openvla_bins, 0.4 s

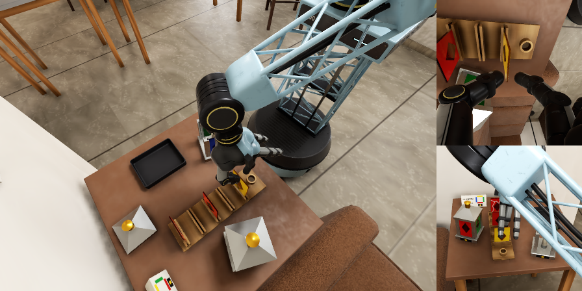R 65 80 598, 23 57 79, 77 -60 21, 15, tips 0 -20 176, 30 124 157, 0 18 178, -30 122 159. Camera 718, -2 -50 -87

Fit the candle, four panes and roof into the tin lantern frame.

130 141 149 128 128 128 27 128 128 128 128 128 128 128 128 128 128 128 128
